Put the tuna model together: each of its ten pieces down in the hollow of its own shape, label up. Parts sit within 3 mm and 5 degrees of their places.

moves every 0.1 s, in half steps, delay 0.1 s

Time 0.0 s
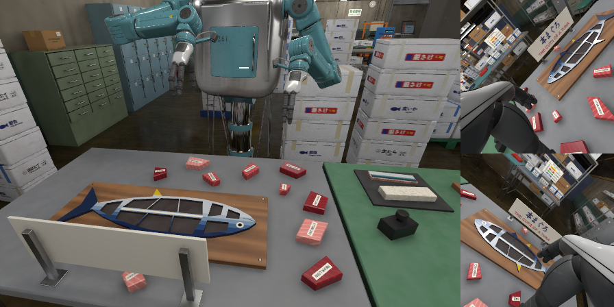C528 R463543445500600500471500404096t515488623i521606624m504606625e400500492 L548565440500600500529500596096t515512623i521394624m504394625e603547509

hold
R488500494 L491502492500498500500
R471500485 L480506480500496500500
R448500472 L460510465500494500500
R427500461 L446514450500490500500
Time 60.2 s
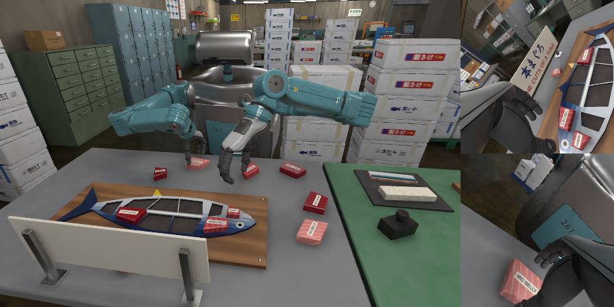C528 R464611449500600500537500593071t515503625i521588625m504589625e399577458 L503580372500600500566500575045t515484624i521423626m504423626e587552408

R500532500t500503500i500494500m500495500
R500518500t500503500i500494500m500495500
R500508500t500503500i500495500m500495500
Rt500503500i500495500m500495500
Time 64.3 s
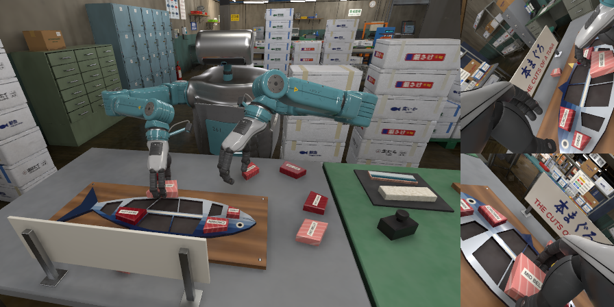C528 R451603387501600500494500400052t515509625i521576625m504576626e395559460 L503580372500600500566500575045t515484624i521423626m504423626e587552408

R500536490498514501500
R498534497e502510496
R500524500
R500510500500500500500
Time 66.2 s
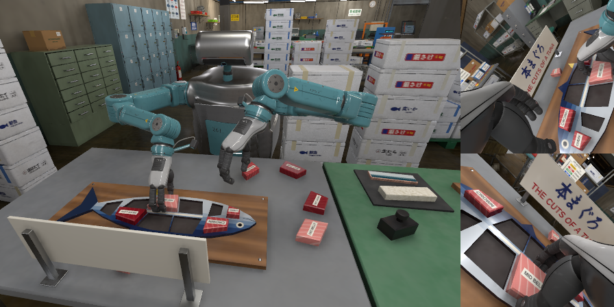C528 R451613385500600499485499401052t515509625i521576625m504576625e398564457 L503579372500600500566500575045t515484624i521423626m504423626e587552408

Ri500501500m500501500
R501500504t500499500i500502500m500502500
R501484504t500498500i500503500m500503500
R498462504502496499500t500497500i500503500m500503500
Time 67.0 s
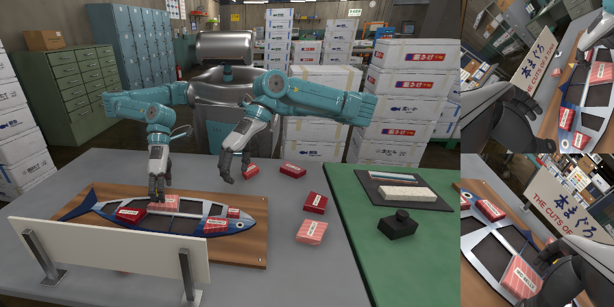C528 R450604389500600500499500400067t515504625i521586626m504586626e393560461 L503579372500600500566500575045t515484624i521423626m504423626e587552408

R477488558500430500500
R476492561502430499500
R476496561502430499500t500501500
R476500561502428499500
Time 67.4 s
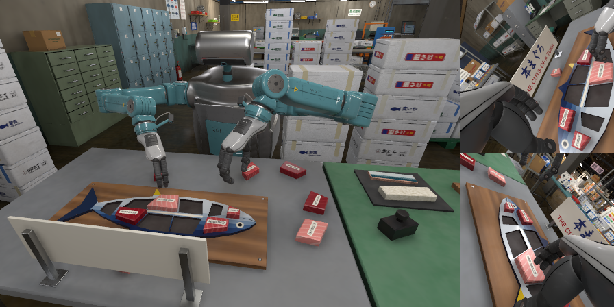C528 R445601401500600499546499411066t515506625i521587626m504587626e382561473 L503579372500600500566500575045t515484624i521423626m504423626e587552408

R477500558503428500500
R477502558503428500500
R478504560500428500500
R476506561500430500500e491512517
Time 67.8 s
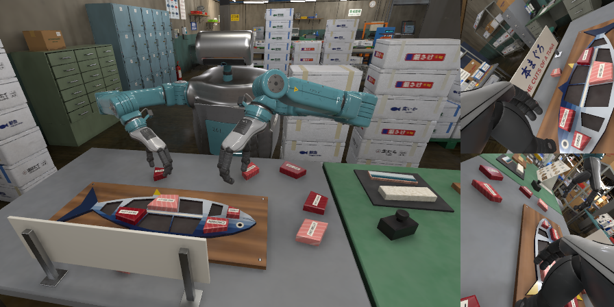C528 R440601414500600500584500446065t515507625i521587626m504587626e377565481 L503579372500600500566500575045t515484624i521423626m504423626e587552408

R477508558503432500500e494508512
R479512554503434500500
R482518549503442500500
R483522541503452500500
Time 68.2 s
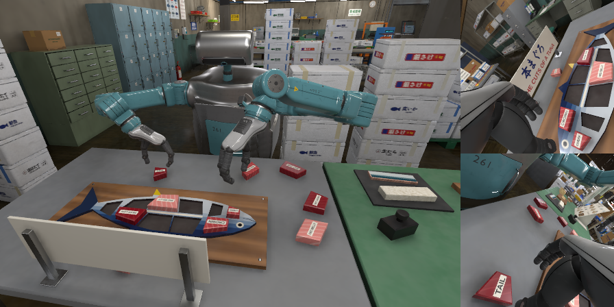C528 R435602426500600499600500492065t515507625i521587626m504587626e375568484 L503579372500600500566500575045t515484624i521423626m504423626e587552408

R488530527503468500500
R494532515501480502500
R499522508
R500508503
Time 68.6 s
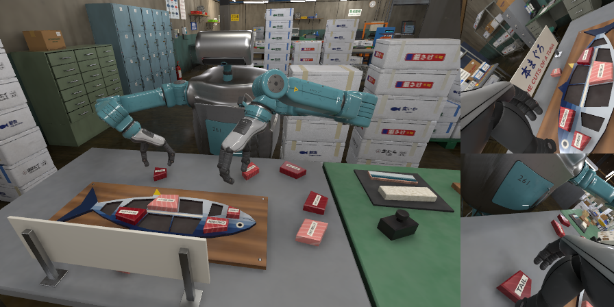C528 R433608432500600500598500518065t515507625i521587626m504587626e375572485 L503580372500600500566500575045t515484624i521423626m504423626e587552408

hold
hold
R500520500t500502500i500498500m500497500
R500536500t500504500i500496500m500495500
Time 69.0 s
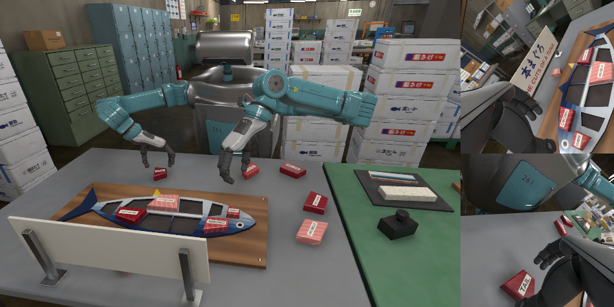C528 R433609433500600500598500519065t515507625i521587626m504587626e375572485 L503579372500600500566500575045t515484624i521423626m504423626e587552408

R500540500i500496500m500495500
R500532500t500504500i500496500m500495500
R500520500t500504500i500495500m500495500
Rt500504500i500495500m500495500
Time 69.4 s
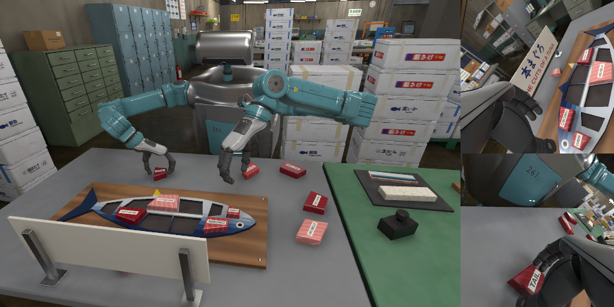C528 R433617433500600500598500519056t515511625i521582626m504581626e375576485 L503579372500600500566500575045t515484624i521423626m504423626e587552408

Rt500504500i500495500m500494500
Rt500504500i500495500m500494500
Rt500504500i500495500m500494500
Rt500504500i500494500m500494500
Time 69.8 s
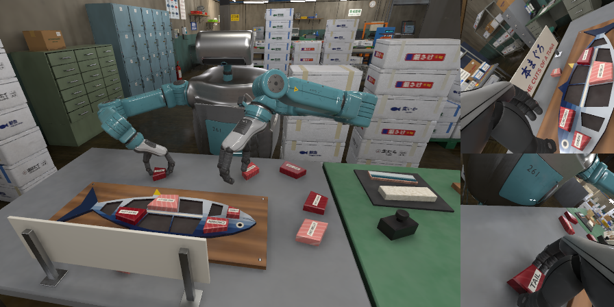C528 R433617433500600500598500519045t515515625i521576626m504574626e375576485 L503579372500600500566500575045t515484624i521423626m504423626e587552408

Rt499500500i500494500m500499500
Ri500494500
Rt500505499i500498499m500498499
Rt501511499i500497499m500496499
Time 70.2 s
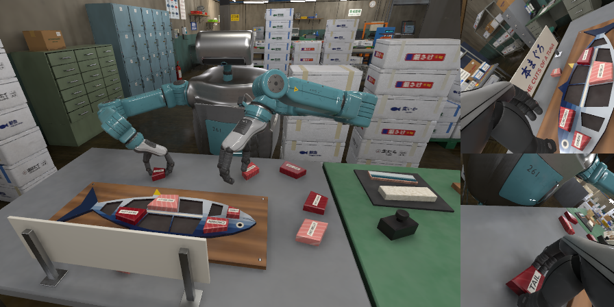C528 R433617433500600500598500519042t515514625i521571626m504572626e375576485 L503579372500600500566500575045t515484624i521423626m504423626e587552408

Rt502514498i500495499m500495499
Ri500494499
R500496500t501511499i500493499
R500480500t500509499i500494499e499484498
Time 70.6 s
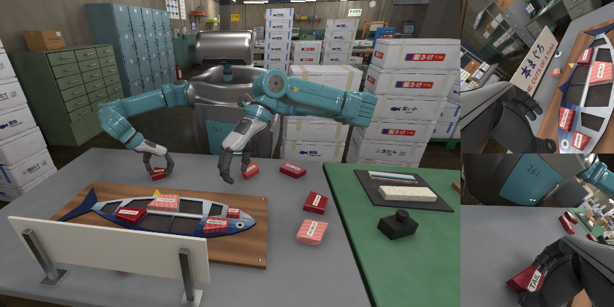C528 R433617433500600500598500519040t516517624i521572626m504572626e375576485 L503579372500600500566500575045t515484624i521423626m504423626e587552408

R500460500500502500500t500507499
R495444491500518500500t500507499i499496499m500496499
R491442482500536500500t500506499
R486454473500552500500i500497499m500497499
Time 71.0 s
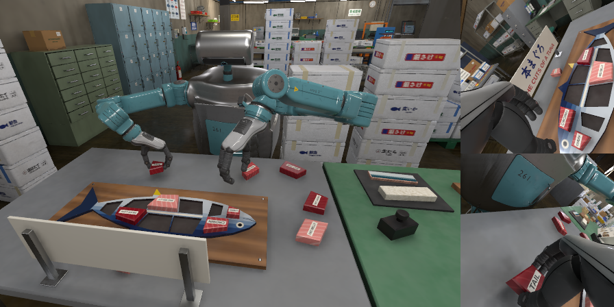C528 R432608432500600500599500510040t516516625i521571626m504571626e375572486 L503579372500600500566500575045t515484624i521423626m504423626e587552408

R484470467500564500500
R483480465499570498500t500506499e486480531
R483486465499570498500
R482492466500570500500
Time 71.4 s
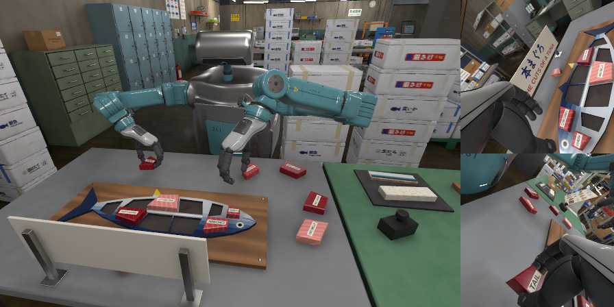C528 R429602425500600500593500464041t516516624i521571625m504571626e372568490 L503580372500600500566500575045t515484624i521423626m504423626e587552408

R482494463500572500500i500498500
R482494463500572500500
R483496465500570500500
R483498465500570500500
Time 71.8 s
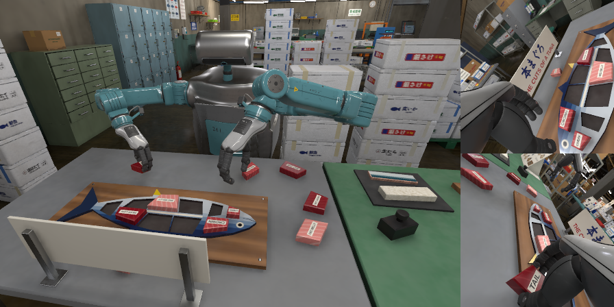C528 R425601417500600501563501423041t516516624i521572625m504571626e371565494 L503580372500600500566500575045t515484624i521423626m504423626e587552408

R483498465498570501500e504482489
R483500465498572501500e507482482
R483500465500572500500e512486470
R482500463500572500500e516488462
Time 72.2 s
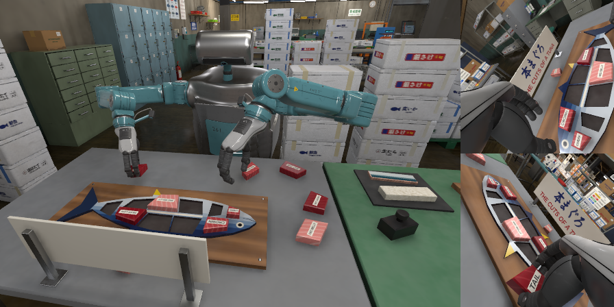C528 R421601410500600501517501401041t516516624i521572626m504571626e372562491 L503579372500600499566500575045t515484624i521423626m504423626e587552408

R482500463500570500500
R483498465498570501500
R483498465498572501500
R483500465500572500500
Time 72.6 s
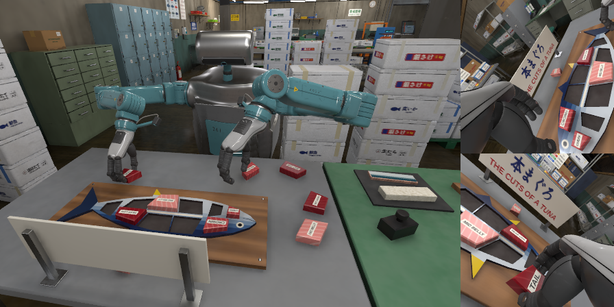C528 R417600402500600500466500406041t516516624i521572626m504571626e376560482 L503579372500600500566500575045t515484624i521423626m504423626e587552408

R483502465500570500500
R483502465500570500500e549488439
R483502465501570502500
R483502465501570502500
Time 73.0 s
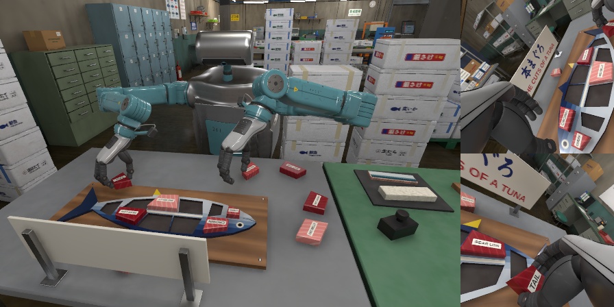C528 R413601394501600500424501435041t516516624i521572626m504571626e385558470 L503580372500600500566500575045t515484624i521423626m504423626e587552408

R483504465500570500500
R486506468500566500500e563492451
R488506471500558503500e566486454
R488504474500550503500e562490462
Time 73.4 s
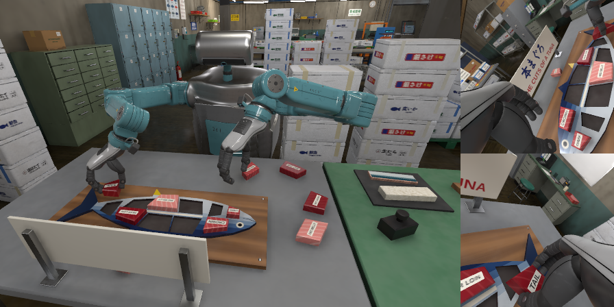C528 R410602387501600501402501480041t516516624i521572626m504571626e398558458 L503579372500600499566500575045t515484624i521423626m504423626e587552408

R490508477498542501500
R492514483500534500500
R493518488500524500500
R497518492498514501500
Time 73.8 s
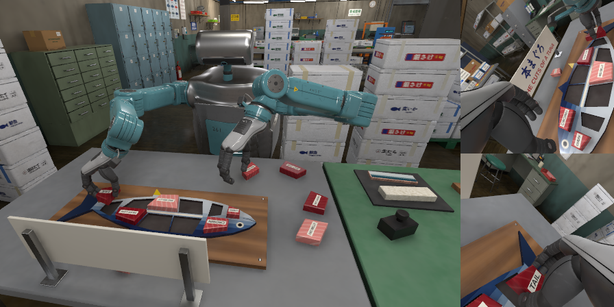C528 R408604383501600500400501509041t516516624i521572626m504571626e410558451 L503580372500600500566500575045t515484624i521423626m504423626e587552408

R499518498
R500512500
hold
hold
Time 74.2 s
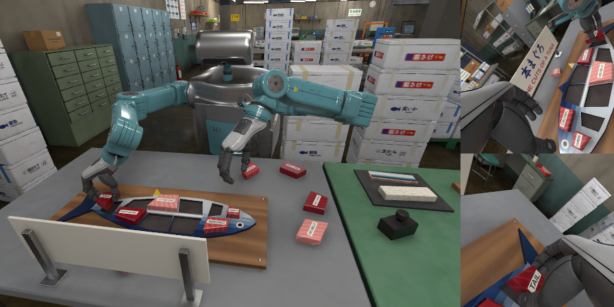C528 R408607382500600500401500513041t516516624i521572626m504571626e412560450 L503579372500600500566500575045t515484624i521423626m504423626e587552408

hold
R502502499500498500500t499505500i499497499
R503506500500496500500
R503512500500496500500
R500516500
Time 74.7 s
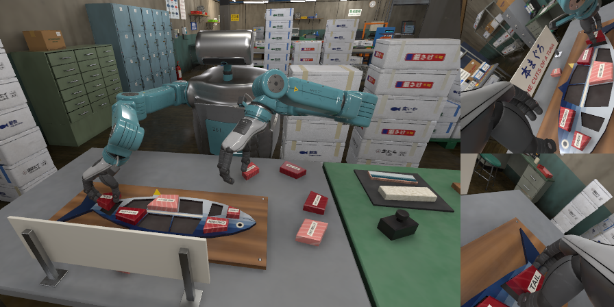C528 R408608382500600500401500511041t515516625i521571625m504571626e412560450 L503580372500600500566500575045t515484624i521423626m504423626e587552408

R500518500
R500518500
R500518500
R500516500
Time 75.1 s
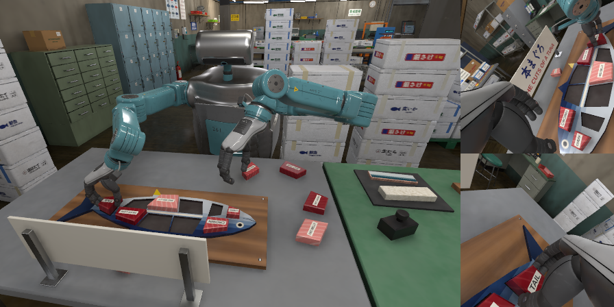C528 R408612382500600500401500511041t515516625i521571625m504571626e412562450 L503580372500600500566500575045t515484624i521423626m504423626e587552408

R500510500
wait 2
R503502500t500503500i500499500m500499500
Rt500501500i500500501m500500501
R504502499t500499500i500501500m500501500
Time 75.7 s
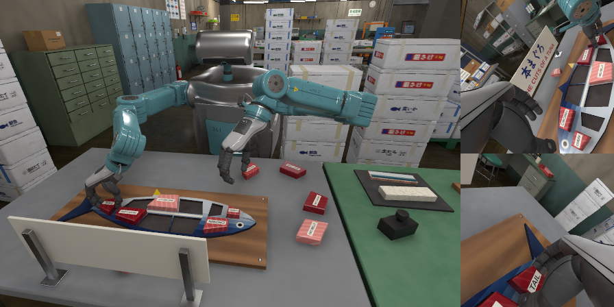C528 R408613382500600500401500511041t515515625i521571625m504571625e412563450 L503579372500600500566500575045t515484624i521423626m504423626e587552408

R504498499t500498500i500501500m500502500
R504482499t500497500i500502500m500502500
R504458499t500497500i500502500m500503500
R507430499500494500500t500499500
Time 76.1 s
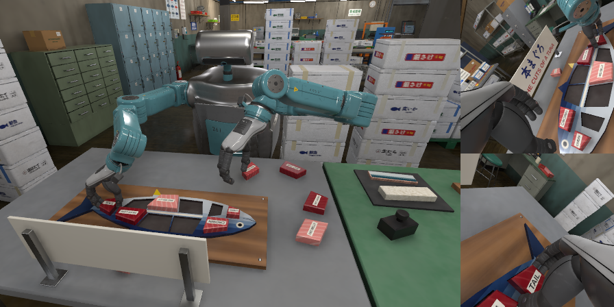C528 R409612382500600500401500511045t515514625i521574626m504573626e412563450 L503580372500600500566500575045t515484624i521423626m504423626e587552408

R516414498500484500500t500501500i500503500m500503500e499448506
R536412497500464500500t500502500m500503500
R558422496500444500500t500502500
R570444496502434499500t500502500
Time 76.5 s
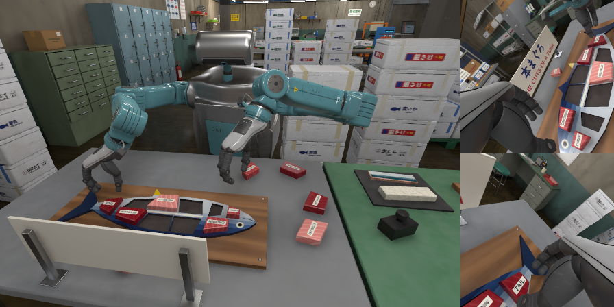C528 R413596382500600500400500497048t515513625i521577626m504577626e412553451 L503580372500600500566500575045t515484624i521423626m504423626e587552408

R575466495502432499500
R575484493500430500500e486486511
R575494493500430500500e487490510
R574498494500430500500
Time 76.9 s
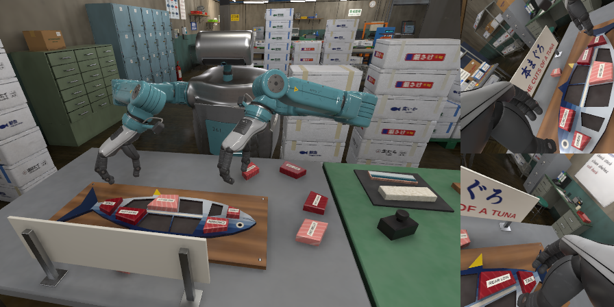C528 R428587381500600500414500450048t515515625i521577626m504578626e409548453 L503579372500600500566500575045t515484624i521423626m504423626e587552408

R574500494500430497500
R574502494500430497500
R575500495499430498500
R574500494500432500500
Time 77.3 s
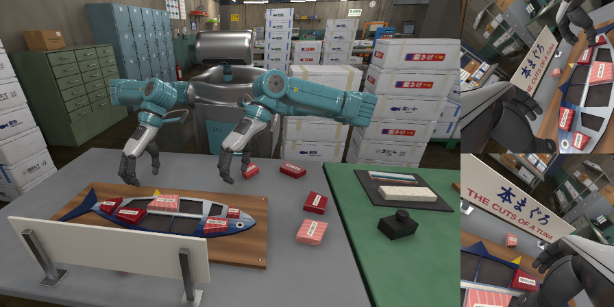C528 R444587379500600500450500413048t515515625i521577626m504578626e407549454 L503580372500600500566500575045t515484624i521423626m504423626e587552408

R571500493500436500500e506506495
R562502495500442497500
R552500495499450498500
R540500497500462500500
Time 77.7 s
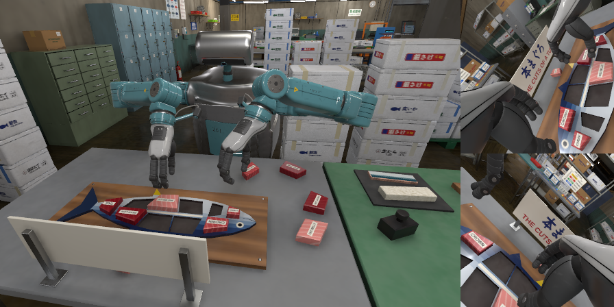C528 R459587378500600500495500400048t515515625i521577626m504578626e408551453 L503580372500600500566500575045t515484624i521423626m504423626e587552408

R529500498500472500500
R516500498499484498500
R504500499
hold
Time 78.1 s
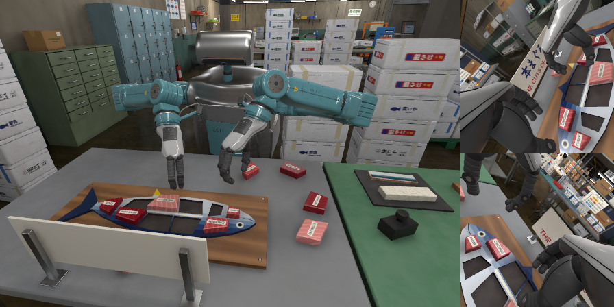C528 R466587378500600500517500401048t515515625i521577626m504578626e409553452 L503579372500600500566500575045t515484624i521423626m504423626e587552408

hold
B500500501
B500499507
B500498517
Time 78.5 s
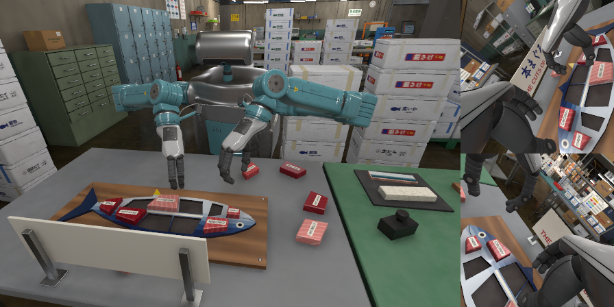C528 R466587378500600500517500401048t515515625i521577626m504578626e409553452 L503579372500600500566500575045t515484624i521423626m504423626e587552408

B499497530
B499496542
B500495552
B500494561
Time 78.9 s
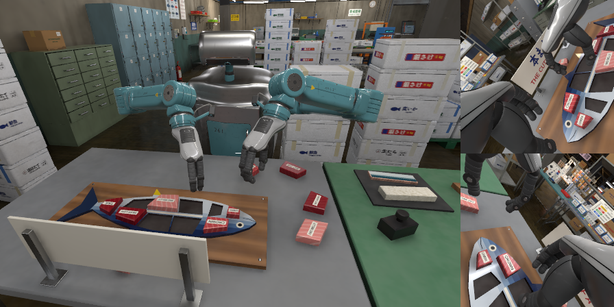C528 R480587375500600500527500404048t515515625i521577626m504578626e415553444 L518579373500600499558500581045t515484624i521423626m504423626e596552416

B499494568
B499493572
B500492575
B500492576
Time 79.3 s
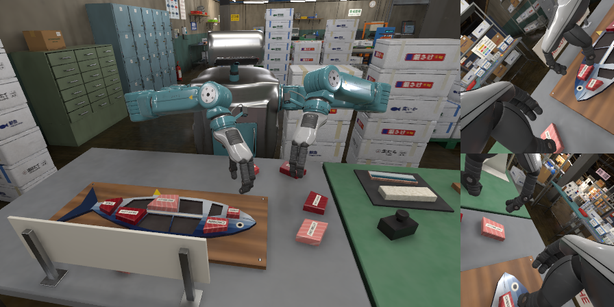C528 R510587373500600500547500412048t515515625i521577626m504578626e431553428 L547579379500600499540501592045t515484624i521423626m504423626e613552437

B499493574
B499494570
R501498502500500500500 B500494564
R499500498 B500494556
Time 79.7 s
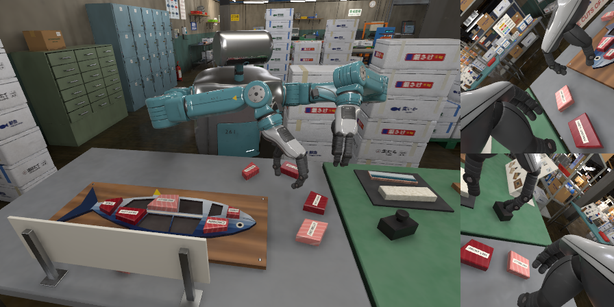C528 R540587378500600500565500424048t515515625i521577626m504578626e452553414 L575579392500600499518501598045t515484624i521423626m504423626e628552464

B499495546
B499497536
B500498524
B500499511
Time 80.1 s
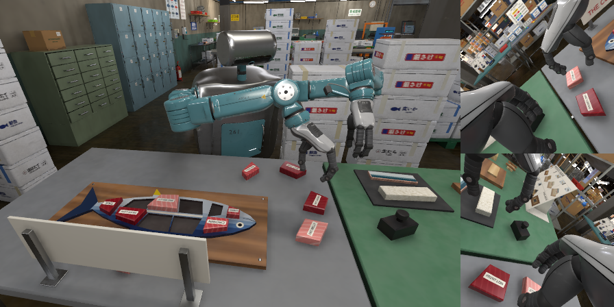C528 R558587384500600500574500433048t515515625i521577626m504578626e467553408 L590579403500600499505501600045t515484624i521423626m504423626e634552483

hold
hold
hold
hold
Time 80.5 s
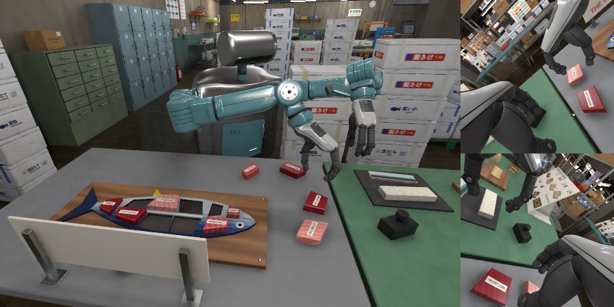C528 R559587385500600500575500434048t515515625i521577626m504578626e469553407 L591579404500600500504500600045t515484624i521423626m504423626e634552485

L500480500
L500458500
L498438501
L500430503
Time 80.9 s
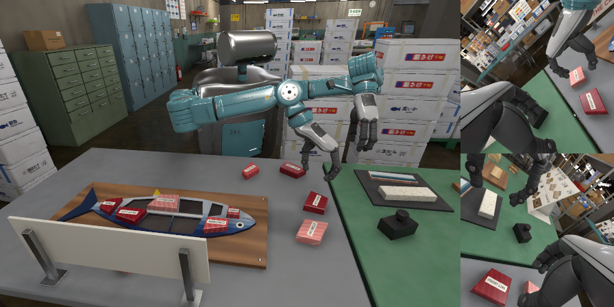C528 R559587385500600500575500434048t515515625i521577626m504578626e469553407 L592574404500600500504500600045t515484624i521423626m504423626e633550484

L502438506
L503456510
L501478507
hold
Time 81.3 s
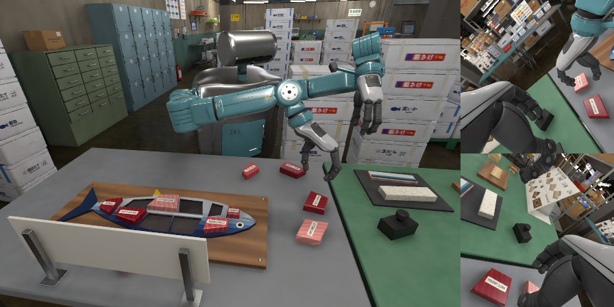C528 R559587385500600500575500434048t515515625i521577626m504578626e469553407 L592562405500600500504500600045t515484624i521423626m504423626e632546483

hold
L500500500
R500498500t500498500i501503500m500502500
R504490502500496500500t500493500i501508500m500508500
R508484507500490500500t500487500i500514500m500513500
